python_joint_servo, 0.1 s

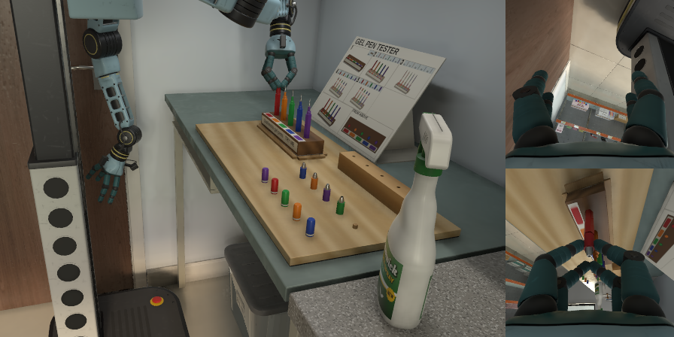R joints 66 -3 -77 56 54 -112 69, 489 -43 1061, -10 -41 -91, 97 -24 0, 9, tips 18 -14 130, 19 12 130, -19 6 130, -19 -6 130. L joints -13 22 -51 45 -147 49 -46, -20 284 642, -51 8 -86, 27 -93 -25, 112, tips 19 66 131, 19 -66 131, -19 -66 131, -19 66 131. Torso joints 898. Base. Camera 15 -1149 1323, 32 86 -40, 94 -32 5
right.servo_j([1.160, -0.050, -1.338, 0.983, 0.945, -1.947, 1.211])
right.gripper.move(0.009)
right.move_thumb(0.018, -0.014, 0.130)
right.move_index(0.019, 0.012, 0.130)
right.move_middle(-0.019, 0.006, 0.130)
right.move_ring(-0.019, -0.006, 0.130)
left.servo_j([-0.220, 0.377, -0.884, 0.778, -2.567, 0.848, -0.798])
left.gripper.move(0.112)
left.move_thumb(0.019, 0.066, 0.131)
left.move_index(0.019, -0.066, 0.131)
left.move_middle(-0.019, -0.066, 0.131)
left.move_ring(-0.019, 0.066, 0.131)
torso.move(0.898)
base.move(0.000, 0.000, 0.000)

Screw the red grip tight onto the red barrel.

right.servo_j([1.132, -0.113, -1.140, 0.756, 0.992, -1.982, 1.721])
right.gripper.move(0.000)
right.move_thumb(0.019, -0.005, 0.127)
right.move_index(0.019, -0.001, 0.125)
right.move_middle(-0.019, -0.006, 0.125)
right.move_ring(-0.019, 0.005, 0.124)
left.servo_j([-0.217, 0.374, -0.884, 0.770, -2.566, 0.845, -0.800])
